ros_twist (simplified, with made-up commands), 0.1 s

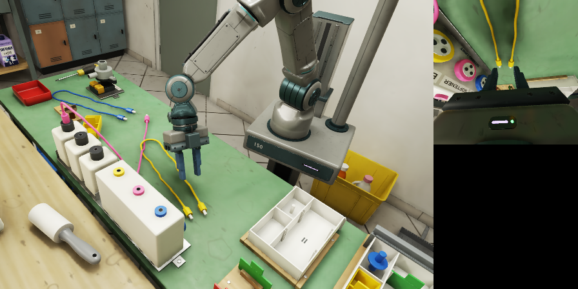R 528 -130 944, 27 34 -90, -89 44 -10, 35. Camera 1013 182 1502, -70 -35 -62, -51 86 9

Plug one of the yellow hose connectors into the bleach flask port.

twist: {linear: {x: 0.005, y: 0.078, z: -0.069}, angular: {x: 0.31, y: 0.10, z: -0.25}}
gripper: {position: 0.035}
